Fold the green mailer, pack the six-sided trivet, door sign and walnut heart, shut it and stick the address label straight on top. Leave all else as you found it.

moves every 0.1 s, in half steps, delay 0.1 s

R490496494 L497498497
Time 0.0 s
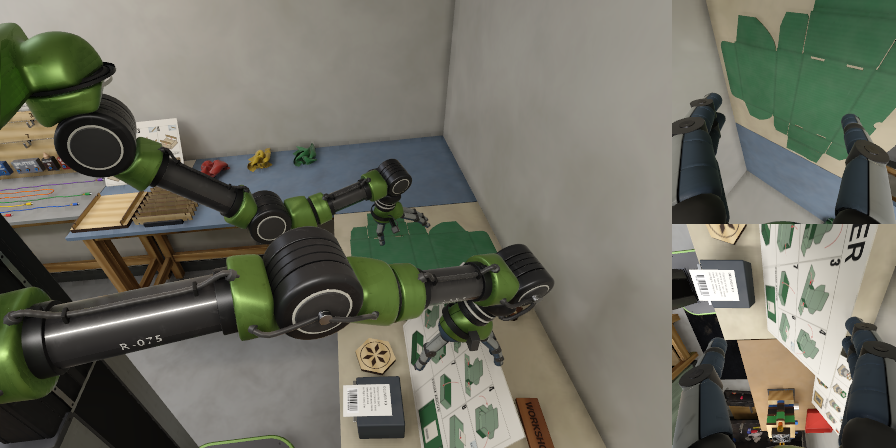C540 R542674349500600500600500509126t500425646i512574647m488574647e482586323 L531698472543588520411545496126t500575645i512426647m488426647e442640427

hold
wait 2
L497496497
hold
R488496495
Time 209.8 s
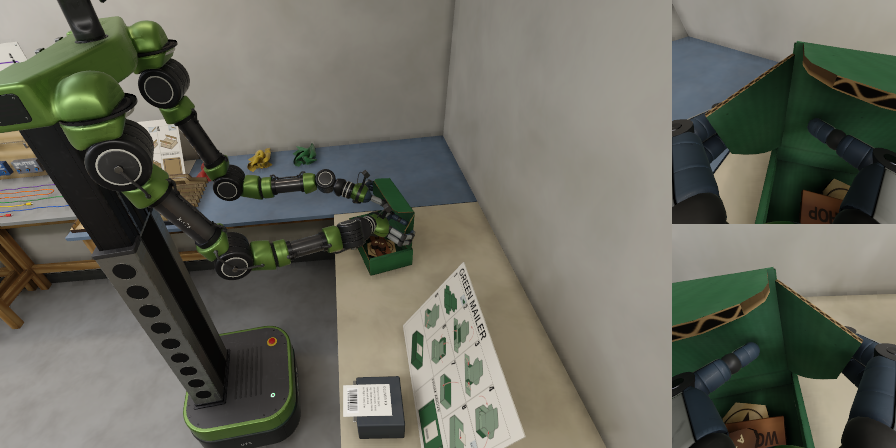C540 R539712489592538511512500401049t500467629i512532631m488533631e410678435 L525712541585538537540501408048t500532629i512469631m488467631e385681534

R482496511501518496500t500505498i500497499m500495499 L490496481500482497500t500496499i500503499m500505499
R485496508t500510496i500494498m500492498 L490496484501492496500t500491497i500506498m500508498
R486498504500502497500t500514494i500490497m500487496 L491498489t500487494i500509496m500512496
R487498502500498497500t500511495i500491497 L491498492501502498500t500489495i500508497m500512496
R489498501498494499500 L491498495501504498500
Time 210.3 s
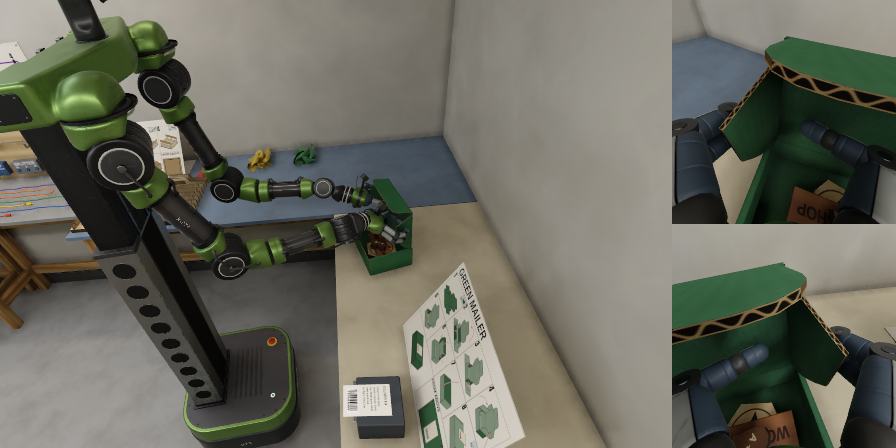C540 R537711490593536503503500400031t500479625i512525629m488528630e406679436 L523711538582536545548500412032t500522625i512475629m488472629e383682532

R492500501t500499501i500498499m500496499 L491498495501506498500t500499500i500502500m500505499
R493500499500494500500t500505500i500492498m500490497 L491500498500506500500t500494499i500508499m500510498
R493500499500494500500t500504501i500493499m500492498 L493500499500506500500t500495500i500507499m500508498
R493498496500494500500t500507499i500492498m500491497 L493498502500506500500t500494499i500508498m500509498
R494498495500494500500t500503500i500495499 L493498502502506501500t500498500i500505499
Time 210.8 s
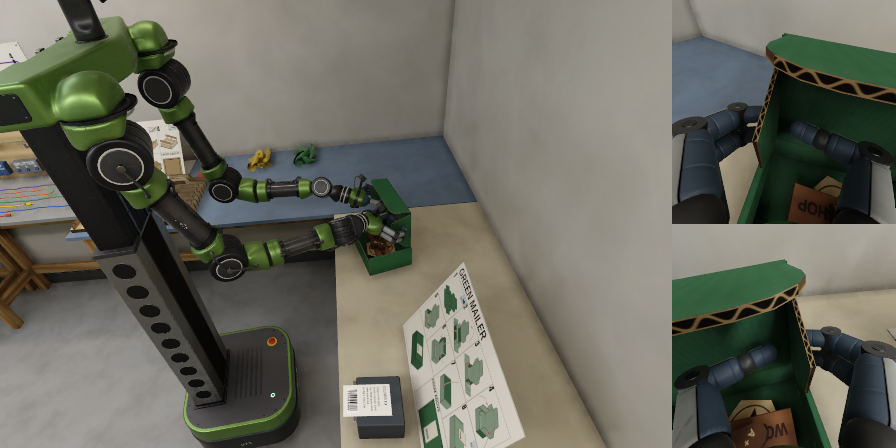C540 R535711490593536506507500400017t500485624i512518628m488519629e405680435 L522711538584536542545499411016t500514623i512482628m488481628e381682532

R495500493500494497500t500502499 L493498505501506498500t500498500
R497500492t500502499i500496499m500496498 L492500506t500498500i500504499m500504499
R498500493500498497500t500507498i500491498m500491498 L495500506503502497500t500493498i500508498m500509498
Ri500492498 L496500502501500498500i500508498
Lt500495499
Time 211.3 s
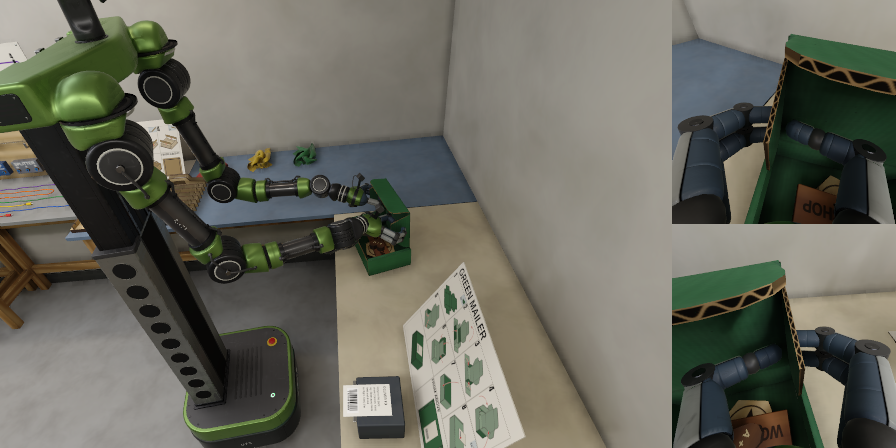C540 R535711489593534509509500400005t500491622i512513627m488514627e404680434 L521711539585534540542500409005t500509622i512487627m488486627e380683533

Rt500502502i500495500m500495500 Lt500498502i500505500m500505500
Rt500503500i500494498m500494498 Lt500497501i500506499m500506499
Rt500504499i500493498m500493498 Lt500496499i500507498m500507498
Rt500507497i500491496m500491496 L498498499t500493497i500509496m500509496
Lt500493496i500509496m500509496
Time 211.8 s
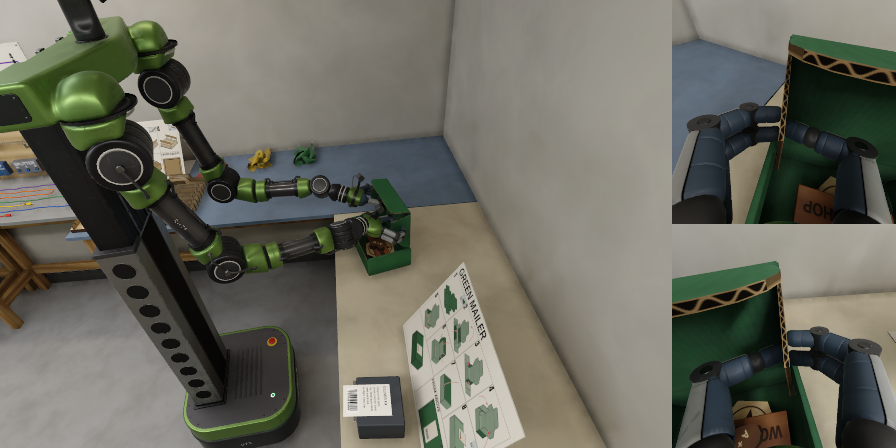C540 R535711488594534509509501400000t500494623i512510628m488510628e404680434 L521711539585534540543500410000t500506624i512491628m488490628e380683533

Rt500507497i500491496m500491496 Lt500493496i500509496m500509496
Rt500507496i500490495 Lt500493496i500510495m500510495
Rm500490495
Ri500489495 Lt500492495m500510495
R496500502500500497500 L497498497503500497500
R492500501499500492500 L493500499504500493500
R487504499501498487500 L486504498505504488500
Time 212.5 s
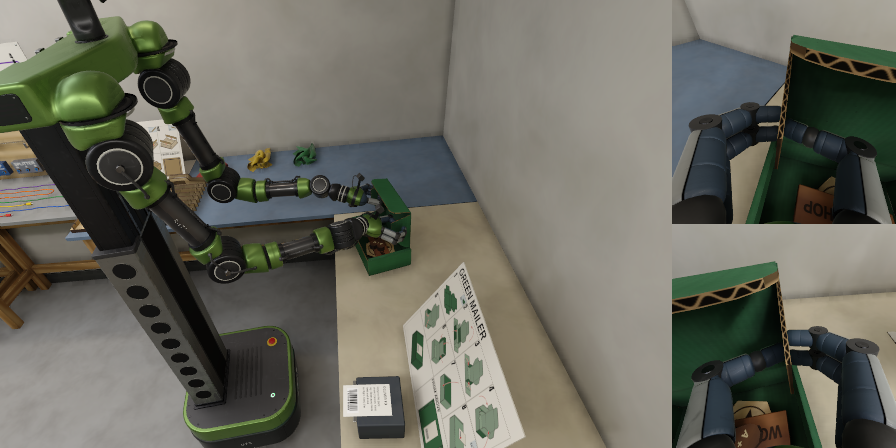C540 R535711488594534509509500400000t500495624i512509629m488510629e404680434 L521711539585534540543500410000t500505624i512491629m488490629e380683533

R479508497502494483500 L480506496508506485500
R474510496502490480500 L474510493509510481500
R471514493503486479500 L473512492510514480500
R473516495503482479500 L473516492509518478500
R473518495503480479500 L474518490507520480500
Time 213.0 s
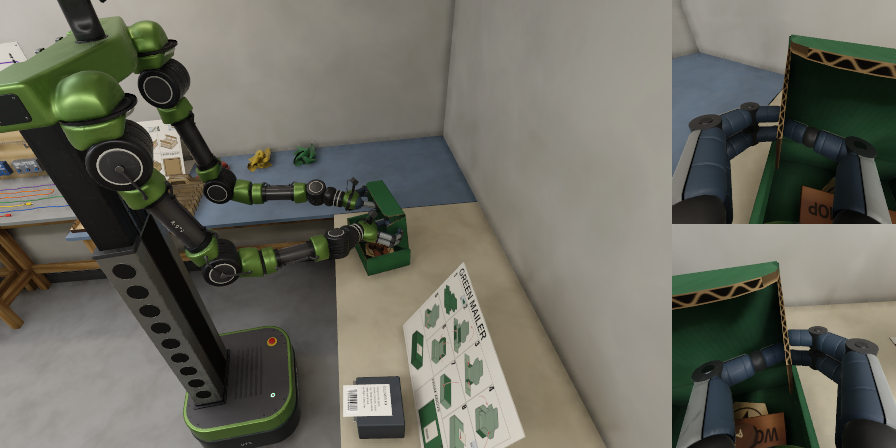C540 R532712488597523513513500401000t500495624i512509630m488509629e401681432 L517713539590523538539500408000t500505624i512491629m488491629e375683533

R474520496503478479500 L475520492507520480500
R476524497504478477500 L477522490506520478500
R477526499506478478500 L477524490506520478500
R477528499506478478500 L480526490506520478500
R480528501506482481500 L482528490504520480500
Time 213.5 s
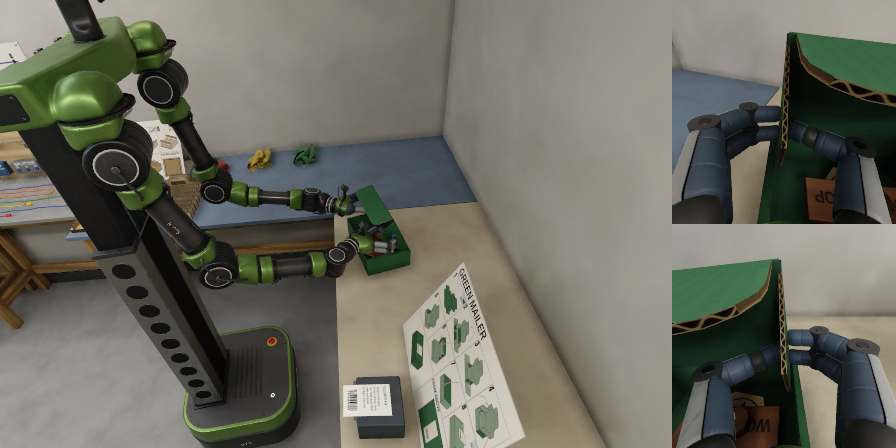C540 R527715486596507527527500404000t500495625i512510629m488510630e401681430 L513716537596507526526500403000t500505625i512490629m488490630e373684534

R480530501505486486500 L484530491503516484500
R485526502502490491500 L487526491
L492518493501506496500
hold
hold
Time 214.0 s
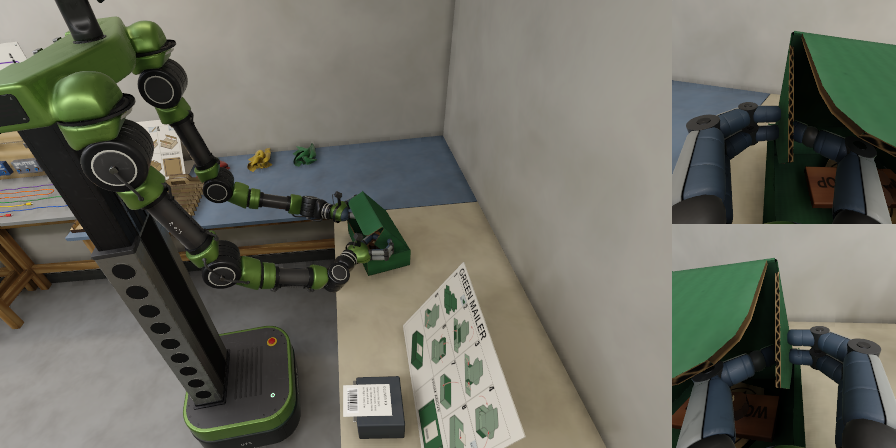C540 R523720485594496535535500406000t500495625i512511629m488511630e404680430 L509720536598496517517500402000t500505625i512489629m488490631e375683534

hold
Lt500494496i500509497m500509495
Lt500498498i500503499m500503498
Lt500501500i500499500m500499500
Lt500502500i500498500m500498500
Lt500503500i500498500m500497500
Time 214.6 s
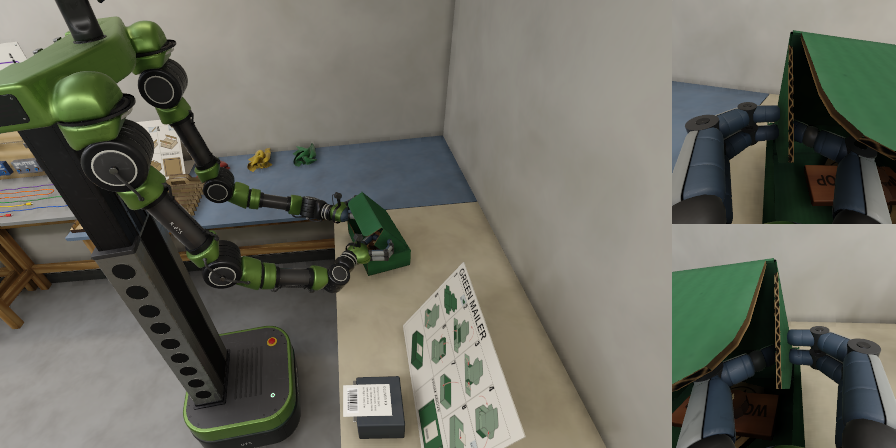C540 R523720485594496535535500406000t500495625i512510629m488511630e404680430 L509720536599496517517500401001t500506625i512488629m488489631e375683534

R496502505500498500500 Lt500504500i500497499m500496499
Rt500508494m500489493 Lt500510502i500494500m500493499
R496502502 Lt500510503i500493500m500494499
L498498499t500508504i500494501m500495500
Lt500505503i500496501
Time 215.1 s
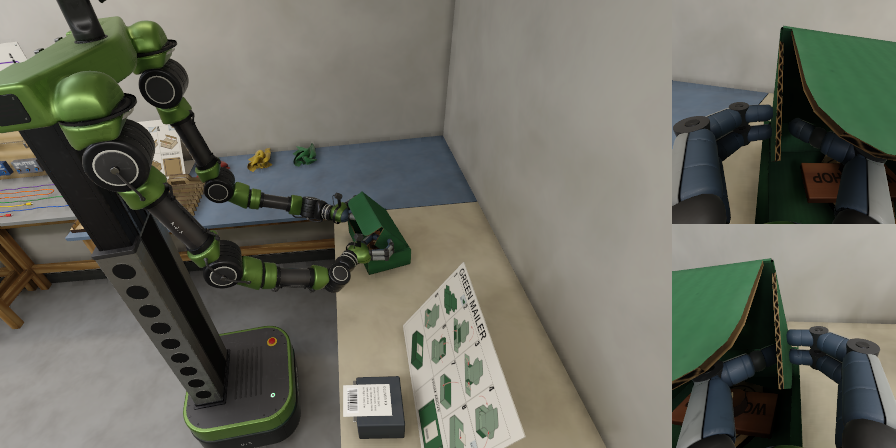C540 R523720486593496536536500407000t500495625i512510630m488510630e404680430 L509721535599496516516500401017t500515627i512481630m488480631e375683534

L493498499i500501501m500499500
L460500494i500503500m500501500
L424500492499502502500m500502500
L406496500501510508500i500502500
L413490511500520516500m500502500
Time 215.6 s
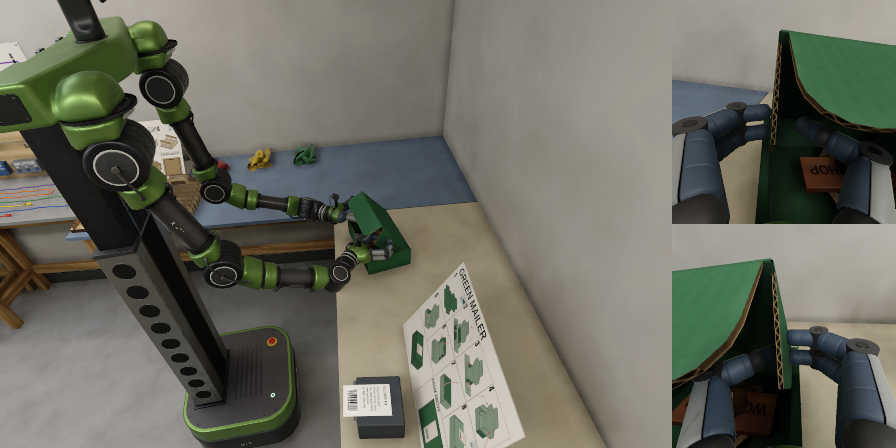C540 R523720486593496536536500407000t500495625i512510630m488510630e404680430 L505721535599497516516500401023t500520630i512480630m488479630e370684534

L436484524499528523500
L458482530499530528500
L476472530499528534500
L486462525501522538500
L497448519503514542500
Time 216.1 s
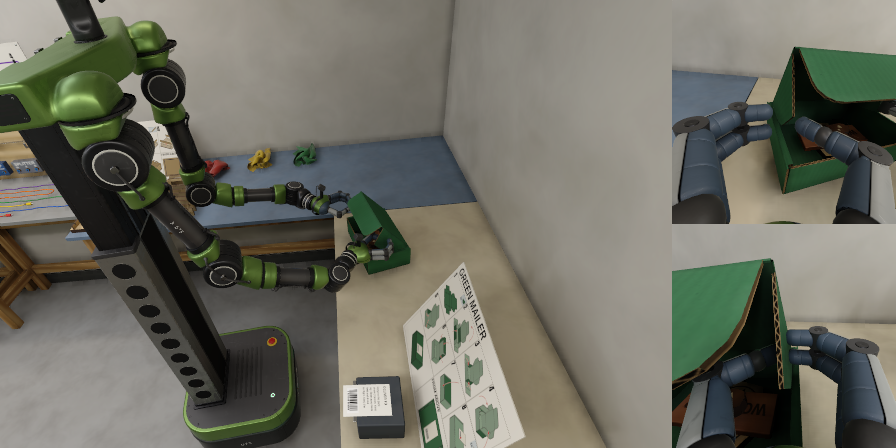C540 R523720486593496536536500407000t500494625i512509630m488510630e404680430 L492718538599513498498500400022t500520630i512481631m488481630e358684532

L504436514503508545500
L509428508503502545500
L513426503503498545500
L527430494504496544500
L541438483503492542500
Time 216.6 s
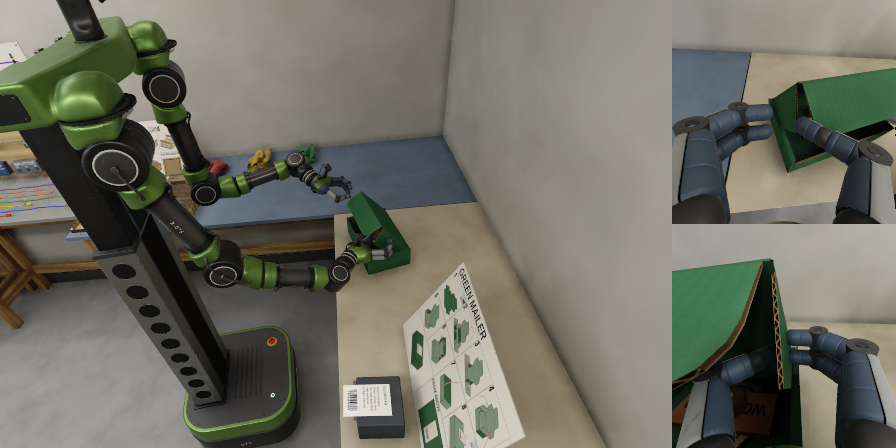C540 R523720486593496536536500407000t500494625i512509630m488510630e404680430 L492706541590542492491500400022t500520630i512481631m488481630e362684533

L564458466501486538500
L582478449501480533500
L594494439501476530500
L594500436500476524500
L562510448500484516500
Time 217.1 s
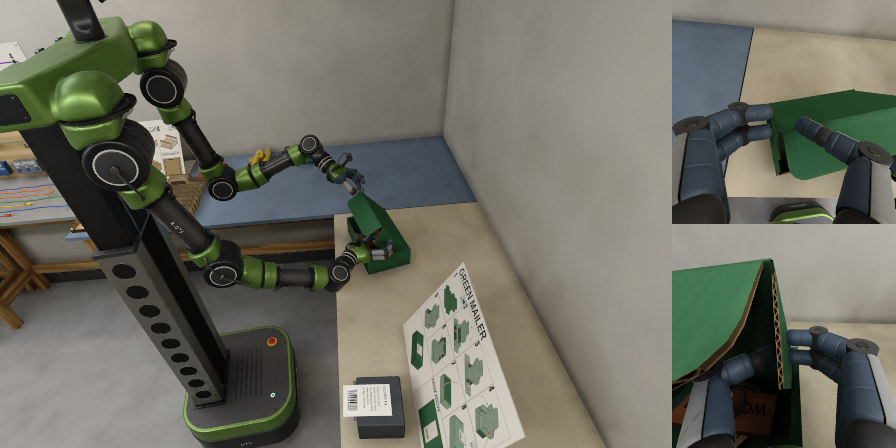C540 R523720486593496536536500407000t500494625i512509630m488510630e404680430 L506699534576565501502500400022t500520630i512481631m488481630e380682536

Rt500507496i500492496m500492495 L525520463
Rt500502499i500497499m500497499 L494528476500496503500
R491502498t500499500i500501500m500501500 L485530484
R464502487t500498500i500502500m500502500 L485522490
R432504475t500497500i500504500m500503500
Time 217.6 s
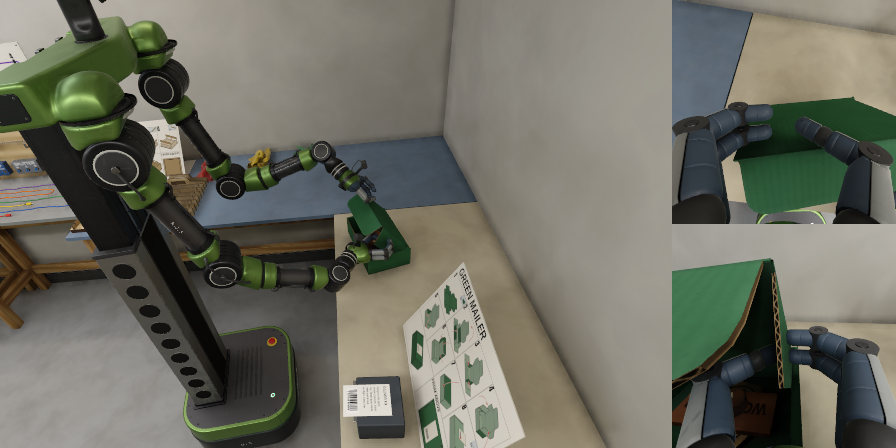C540 R523720486593496536536500407000t500494625i512510630m488511631e404681430 L512703526570571507510500400022t500520630i512481631m488481630e387681534

R405502472499500502500t500496500i500504500m500504500
R394496479498500506500t500490502i500507500m500507500
R394488503495500512500t500489503
R400482526494502519500t500492503
R410476551491502522500i500502501 L493506499
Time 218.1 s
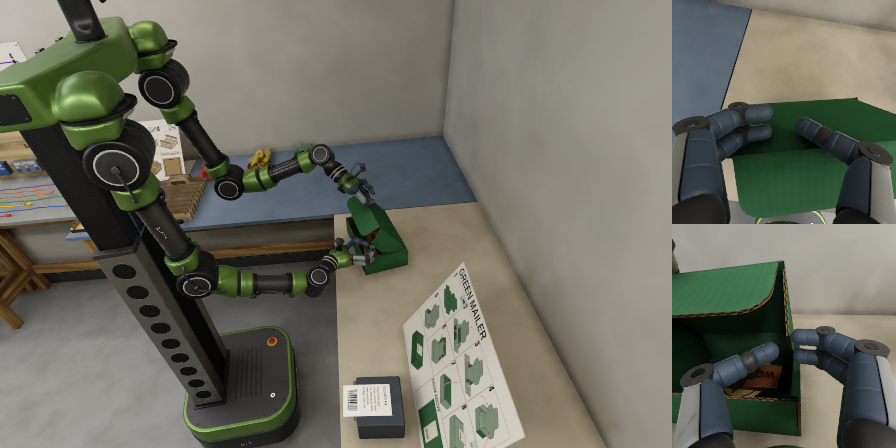C540 R506721482593501536536500407016t500484627i512517630m488517631e384684425 L512705525571571507510500400022t500520630i512481631m488481631e386681534

R422474567491502522500 L487512497
R443470583494502516500t500499501 L477520493
R465470589497502513500 L470526492
R480478568499500507500 L477520493
R491486537
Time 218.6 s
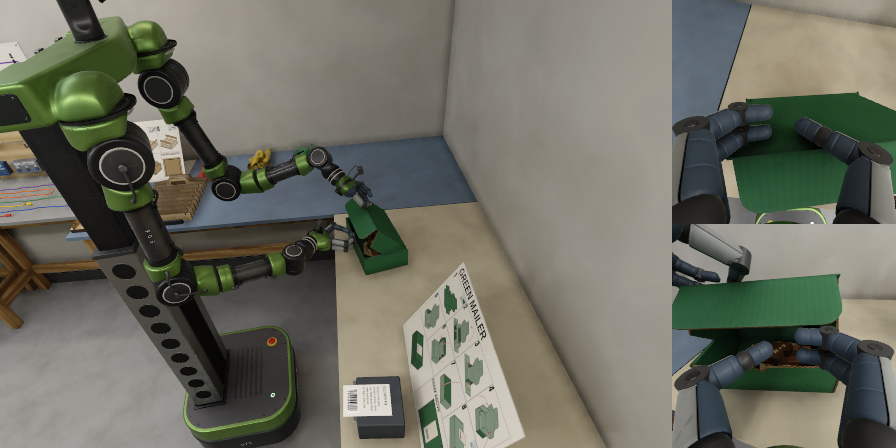C540 R491716496593516534534500406022t500480629i512519631m488519631e372684420 L509707525571571507509500400022t500520630i512481631m488481630e383682534

L493506499
L496502499
hold
hold
R517506523 L486506501499502502500
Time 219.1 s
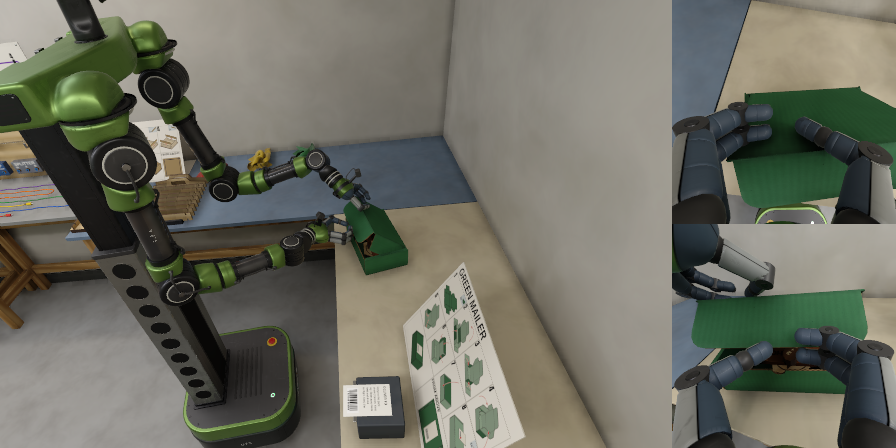C540 R490715501592517534535500406022t500480630i512519631m488519631e373684421 L507709524571571507509500400022t500520630i512481631m488481630e381682534

R535514542500502500500 L476510503
R540524543 L472514502m500501501
R532532528 L477516501
R521536513 L483516498
R512532505 L484516497
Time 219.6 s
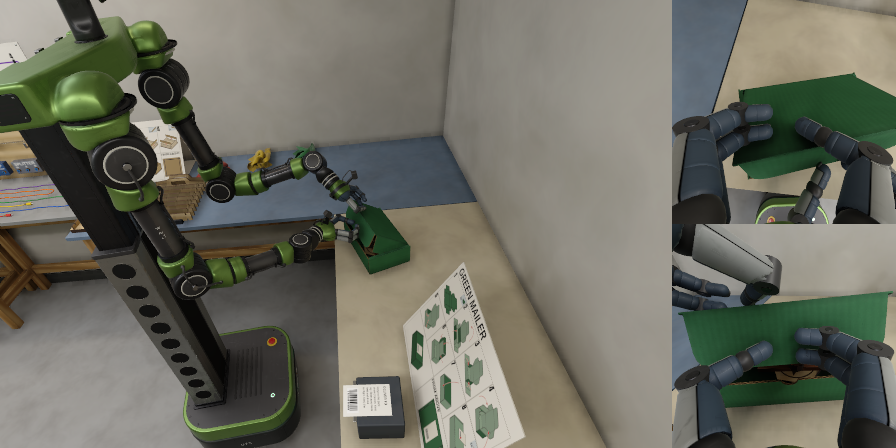C540 R496719507593517533534500406022t500480630i512519631m488519630e381684425 L504711524570571506509500400021t500520630i512481631m488482631e378683534

R506530500 L483518495m500499500
R500526500 L483522495
R496522499 L484524497m500498500
R496516499 L487524497
L489518498
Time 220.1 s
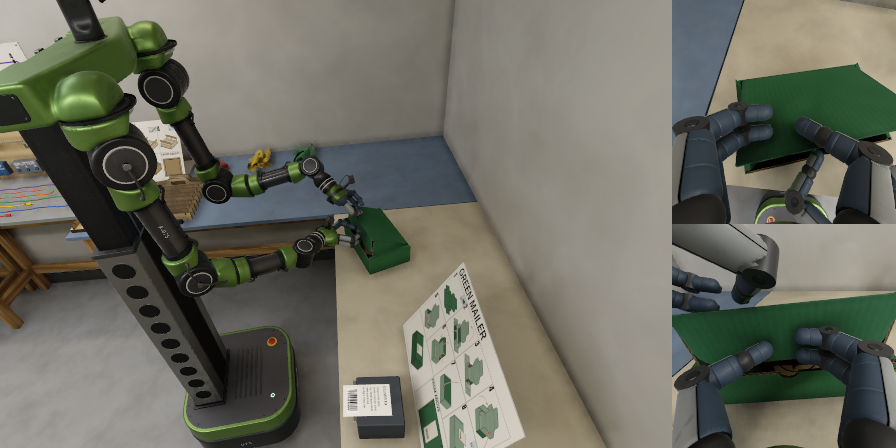C540 R497725507593517533534500406022t500480629i512519631m488519631e384684427 L501715524570571506509500400022t500520630i512481631m488482631e375683533

hold
hold
hold
L491512495500488500500
R498498493t500499501 L487520491500478500500
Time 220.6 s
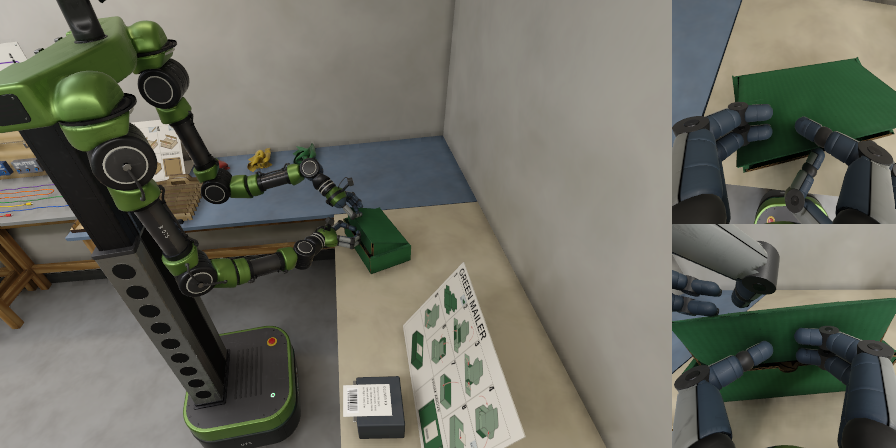C540 R496726507593517533534500406022t500480629i512519631m488519631e384684427 L500717523570571506509500400022t500520630i512481631m488481631e373684533

R494496458 L487520491500480500500
R490492417 L489512491
R500484388 L493516486499494504500
R513476376 L496526478498498509500
R529468376 L496534480498500509500m500501499
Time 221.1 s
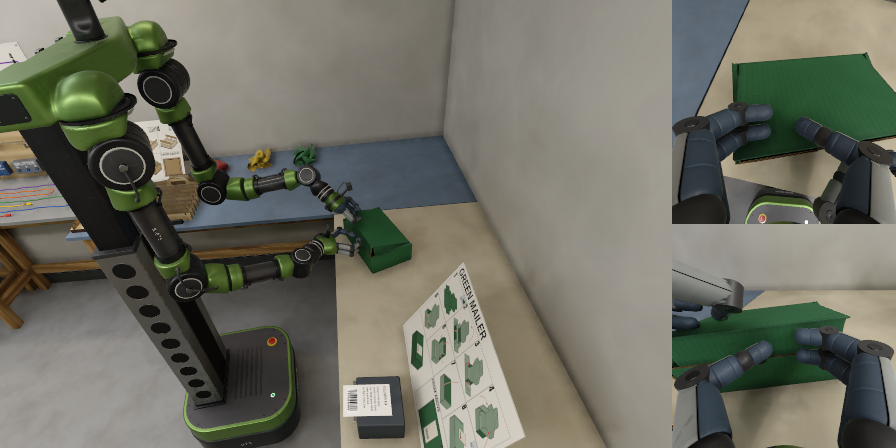C540 R496724494593517534534500406022t500479630i512519631m488519631e379684424 L498721522568572513519500402023t500520630i512481631m488479631e370684533

R540468378 L495540488
R549468383t500500499 L494538495m500502499
R553472385 L494536498
R558474386 L494526498
R558478391 L497518497
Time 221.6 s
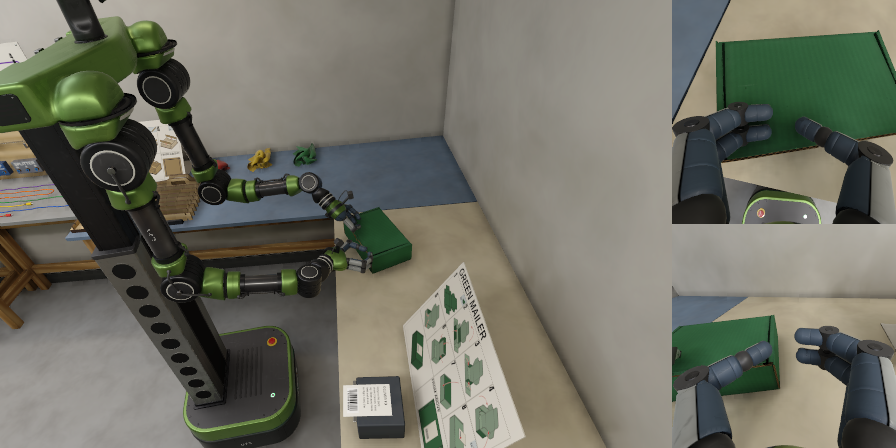C540 R506718470592517534534500406022t500480629i512519631m488519631e377684423 L498729520566574512519500402022t500520630i512481631m488481630e371684532

R542484422
Lm500501501
hold
R500498497
hold
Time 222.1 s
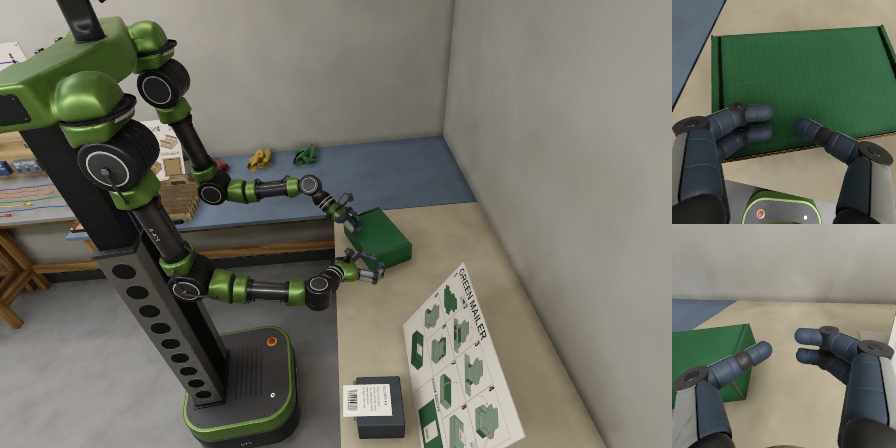C540 R513716457593517534534500406022t500480629i512519631m488519631e383684423 L498730519566574512518500402022t500520630i512481631m488481630e371684532

hold
Rt500498503i500502502m500502502 Lm500500502
Rt500486512i500514511m500513511
Rt500466518i500534517m500533517
Rt500454514i500543514m500543514
Rt500460505i500538506m500538506
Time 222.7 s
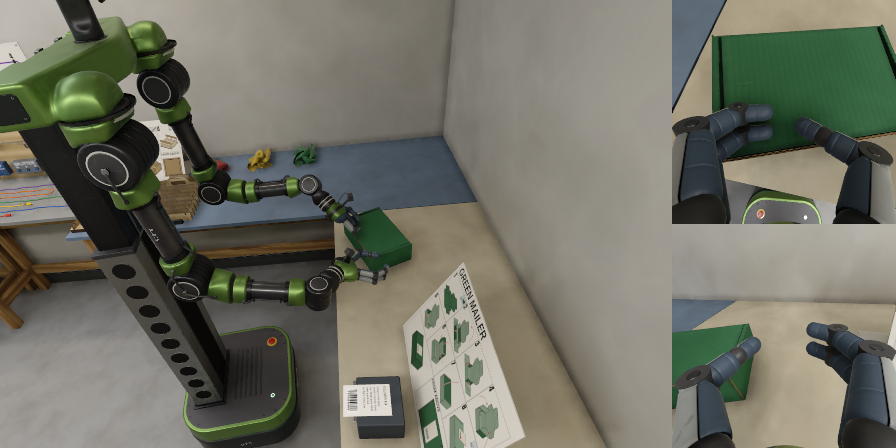C540 R513716457593517533534500406064t500458644i512540645m488539645e383684423 L498730519566574512518500402022t500520630i512481631m488482630e371684532

Lm500499501
Rt500489498i500514498m500514498
Rt500496499
Lm500499502
R501496487495502496500t500509500i500492500m500491500 L502484504499500502500
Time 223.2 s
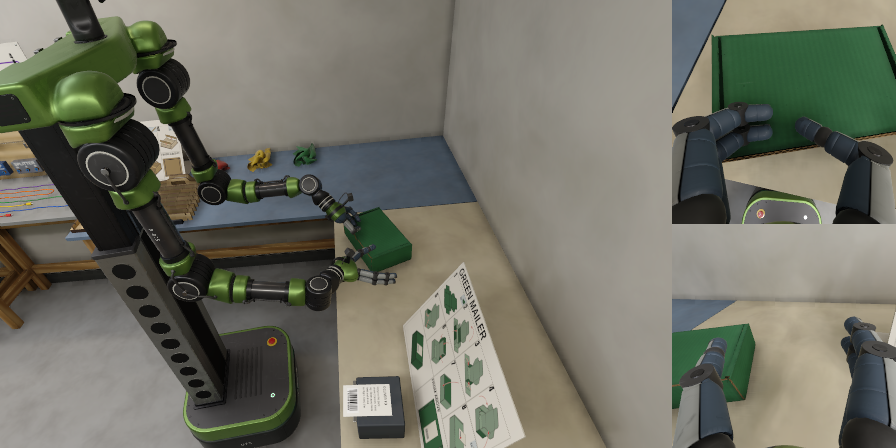C540 R513716457593517533534500406126t500425646i512573647m488573647e383684423 L498730519566574512518500402022t500520630i512481631m488481630e371684532

R505492464488504489500t500512500i500488500m500488500 L506452511498498506500m500499502
R508488443482506484500t500511500m500489500 L523430525497498513500
R507486432479506482500t500510499i500491499m500490499 L538430541496498523500m500500499
R505486427477506480500t500511499i500490499m500489499 L550446555495498533500
R504486426476508479500t500511500i500489500m500489500 L556458563494496537500
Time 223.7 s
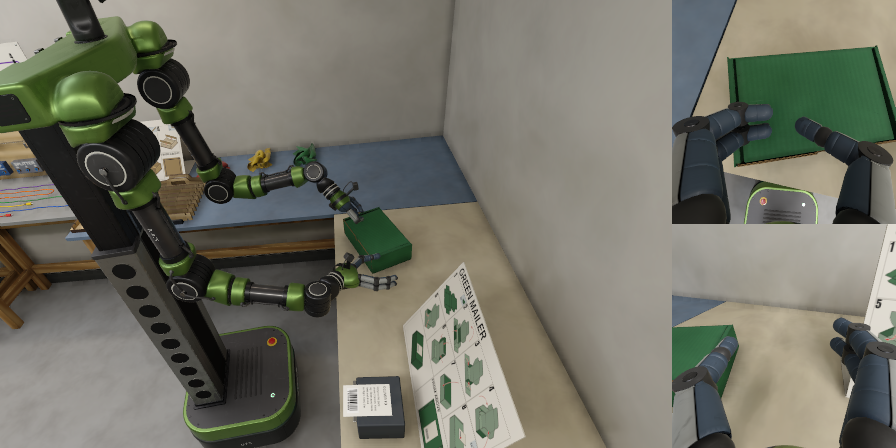C540 R514714448595512529531488406102t500440646i512559647m488558647e383684423 L502721524559580511519499402022t500520630i512481631m488481632e377683533

R502486428476508479500t500512500i500488500m500488500 L558464567493496539500
R500486428475508480500t500512500i500488500m500487500 L558466567491496540500
R495486427476506482500t500512500i500488500m500488500 L547472555494496534500
R492488427475506483500t500512500i500488500m500488500 L528480535
R491488428475506483500t500512500i500488500m500488500
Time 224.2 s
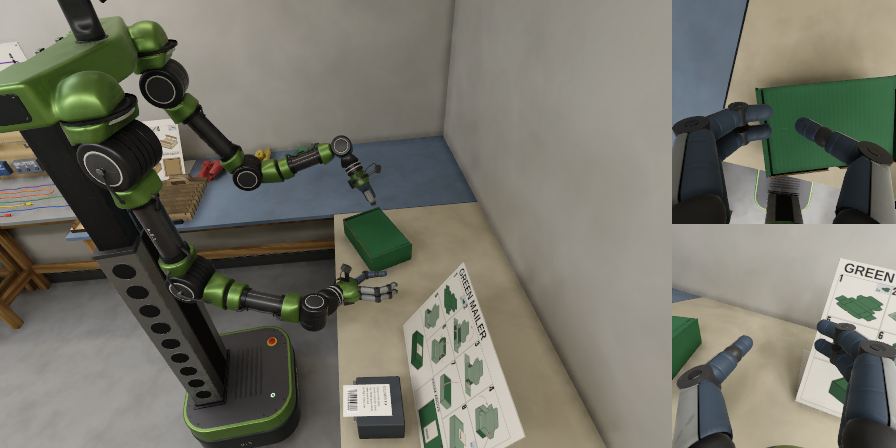C540 R515711433597503524523468408067t500458646i512542647m488540646e382684422 L513715536535593508522500402022t500520630i512481631m488481631e402675538

R488488428473506482500t500512500i500488500m500488500
R485488429472506483500t500512500i500488500m500488500
R484490430474506485500t500511500i500488500m500489500
R483492432472506486500t500504499i500497499m500497499
R483494432472506486500t500512497i500491498m500491498
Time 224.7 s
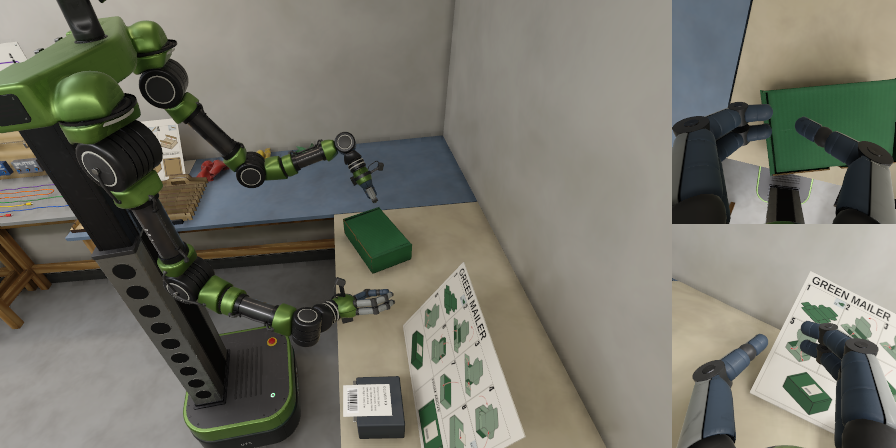C540 R513709418598495520515449415033t500475646i512525647m488524647e382684422 L513714538533594508522500403022t500520630i512481631m488481631e406673539

R480494432472506486500t500502500i500499500m500499500
R477494432471504488500t500509498i500493499m500493499
R473494434471504488500t500498501i500499501m500501501
R470494434470504489500t500503500i500497500m500497500
R467496434471504491500t500496502i500501501m500502501
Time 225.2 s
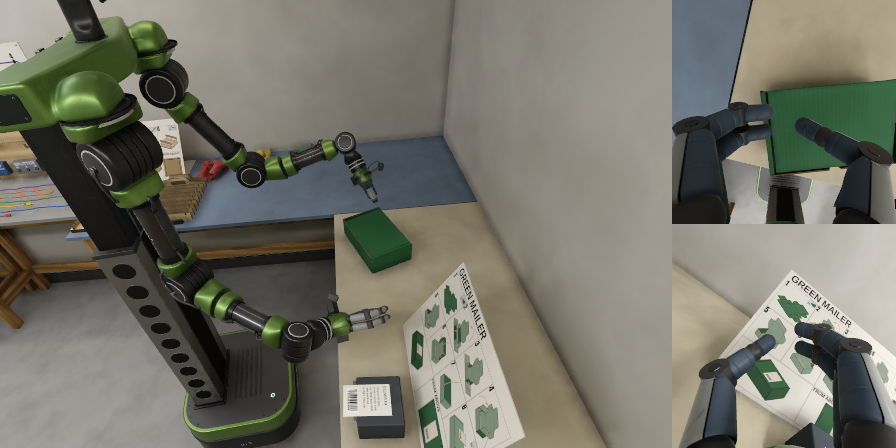C540 R509708403598489519506431428021t500481644i512520646m488519646e381684422 L513714538533594508522500403022t500520630i512481631m488481631e406673539

R466498436471504491500t500497501
R466498436470504492500
R462500437470504492500
R459500437468502494500
R458502439470502495500
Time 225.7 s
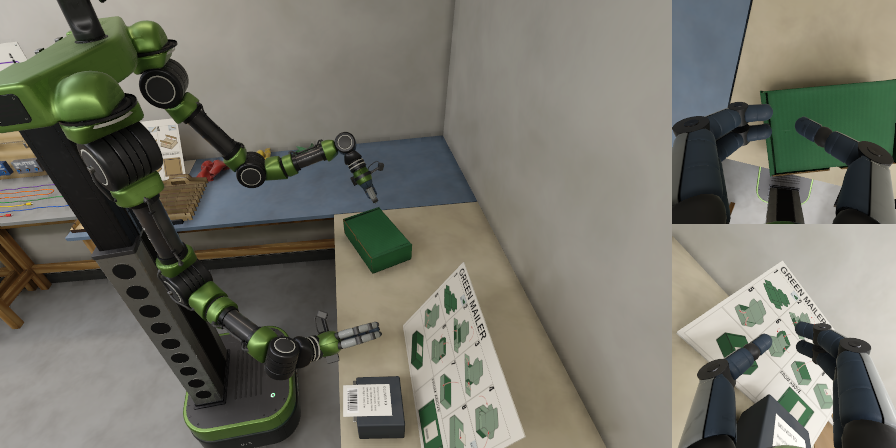C540 R502708390597487519500417444025t500478645i512520647m488520646e381684421 L513714537533594508522500403022t500520630i512481631m488481631e406673539

R455504439470502495500
R454504441469502496500
R450506442469502496500
R447506443467500498500
R444508446469500499500
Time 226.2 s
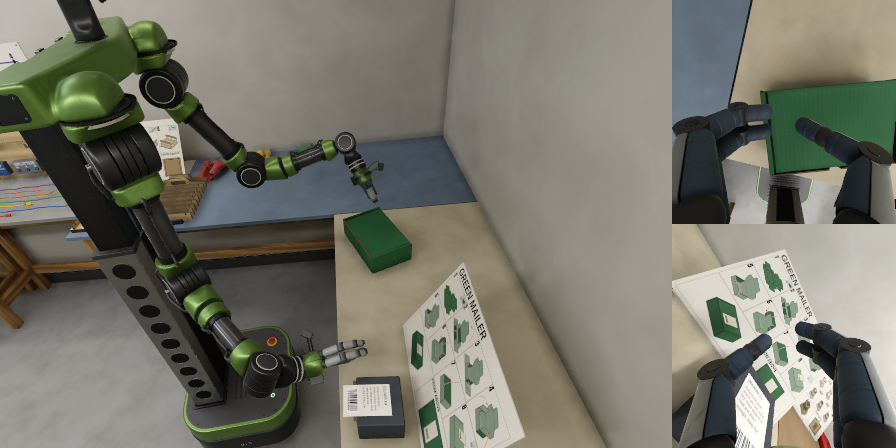C540 R493709377597488521497407464026t500478645i512520647m488521647e380684421 L513714537533594508522500403022t500520630i512481631m488481631e406673539

R441510446467500501500
R438512446469500502500
R434512448469500502500
R432514451469500505500
R429514451469498505500
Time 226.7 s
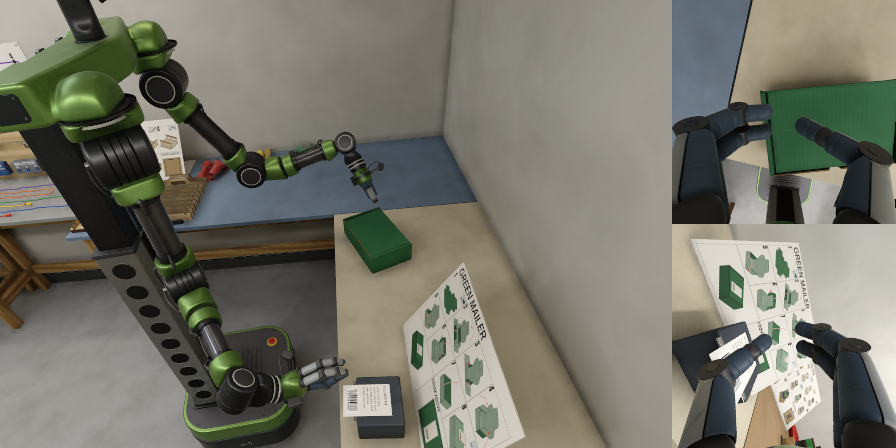C540 R480712365597494524497401486026t500478645i512520647m488521647e379684421 L513714537533594508522500403022t500520630i512481631m488481631e406673539

R439512460475498504500
R462508477
R482502490493500502500
R494500498
hold
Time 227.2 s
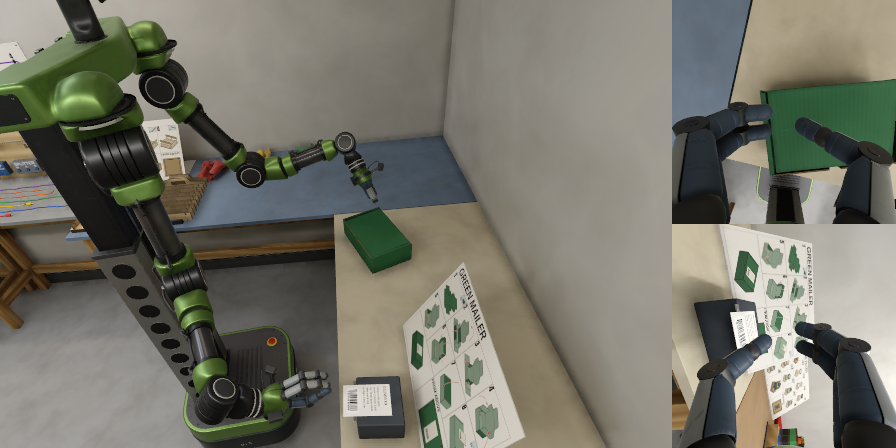C540 R471714359597500525500400500026t500478645i512520647m488521647e379684421 L513714537533594508522500403022t500520630i512481631m488481631e406673539

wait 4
L497498503
hold
hold
hold
R503520500t500501500i500499500m500499500
R506544500
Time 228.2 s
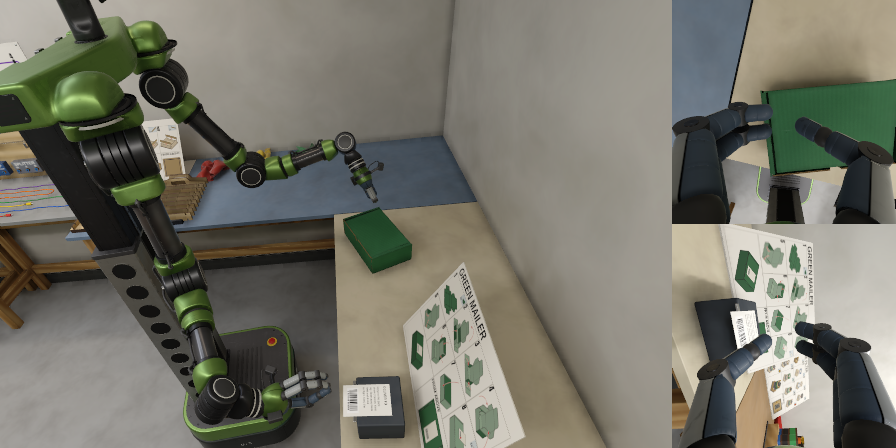C540 R472714359597500525500400500026t500478645i512520647m488521647e379684421 L513714538533594508522500403022t500520630i512481631m488481631e406673539

R510562498
R511566499
R517564499
R524560500
R540544500
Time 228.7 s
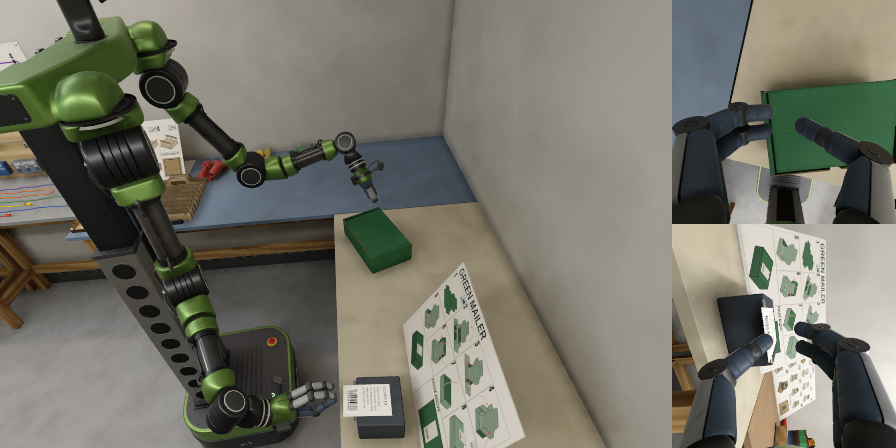C540 R475727358597499525500400500024t500479645i512520647m488520646e381684418 L513714538533594508522500403022t500520630i512481631m488481631e406673539

R551526500
R541510499
hold
R506498502
Rt500504500i500496500m500496500
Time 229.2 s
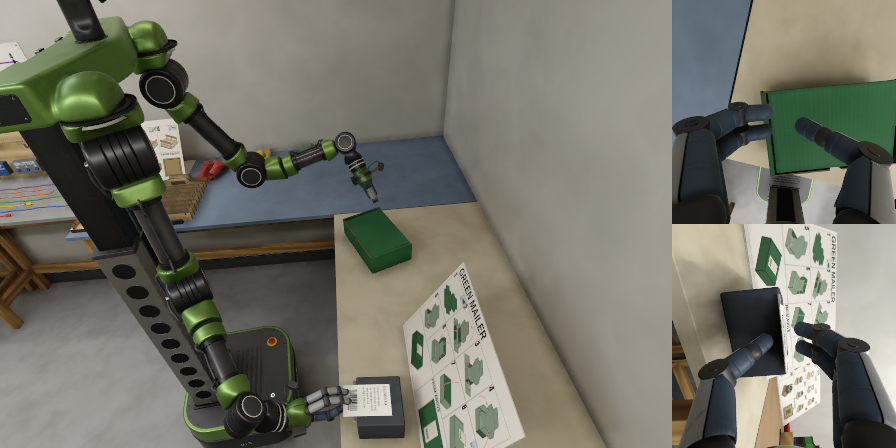C540 R482732358597500525500400500024t500479645i512520647m488520646e385684413 L514714538533594508522500403022t500520630i512481631m488481631e406673539

Rt500505500i500495500m500495500
Rt500505500i500495500
Rt500505500i500495500m500495500
Rt500505500i500495500m500495500
Rt500505500i500495500m500495500
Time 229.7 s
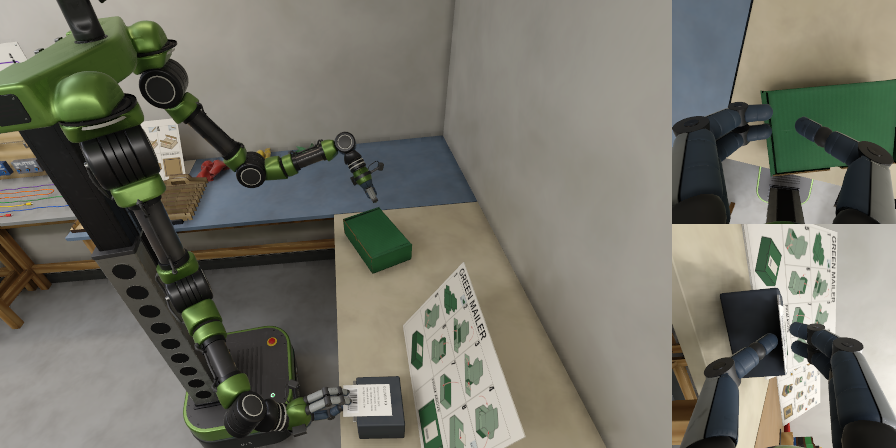C540 R482732358597500525500400500012t500485645i512514647m488514647e385684413 L513714538533594508522500403022t500520630i512481631m488481631e406673539

Rt500505500i500495500m500495500
Rt500505500i500495500m500495500
Rt500505500i500495500m500495500
Rt500505500i500495500m500495500
Rt500503499i500497499m500498499
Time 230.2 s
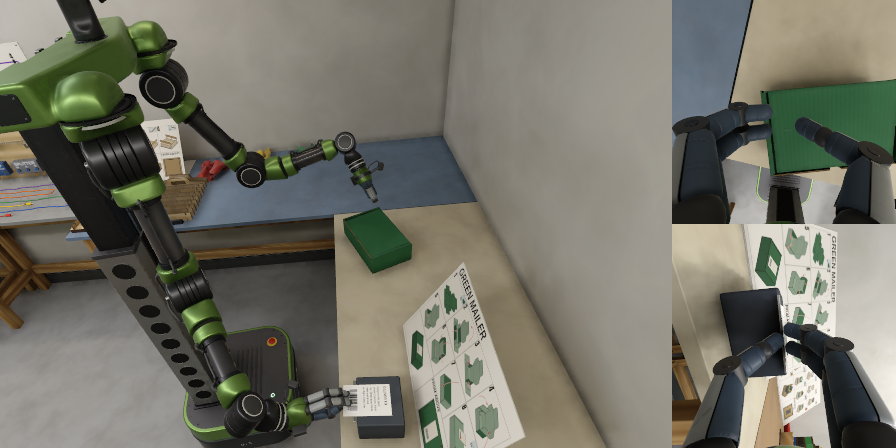C540 R482731358597500525500400500000t500492646i512507647m488508647e385684413 L513714538533594508522500403022t500520630i512481631m488481631e406673539

Rt500506496i500495497m500495497
Rt500510494i500492496m500493496
hold
Rm500493497
Rt500509496
hold
R492488501
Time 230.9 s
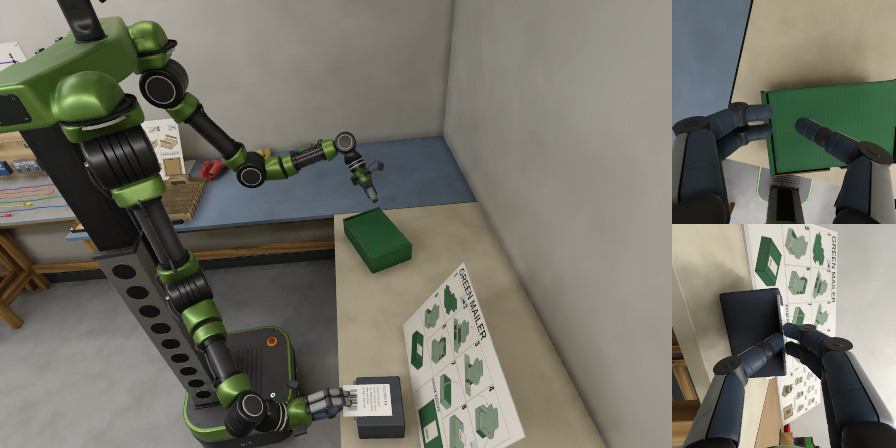C540 R483731358597500525500400500000t500493645i512506646m488506646e385684413 L514714538533594508522500403022t500520630i512481631m488481631e406673539

R482470500
R473452500
R465442501
R467438501
R467440501
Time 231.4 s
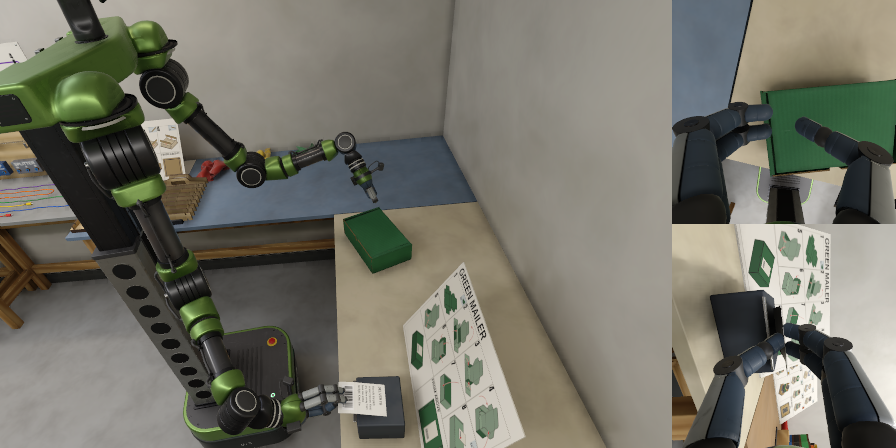C540 R479725358597500525500400500000t500493645i512506646m488506646e382684416 L513714538533594508522500403022t500520630i512481631m488481631e406673539

R483446522499496502500
R508462560499492504500
R530476596499488504500
R543484618499484504500
R546486623499484507500
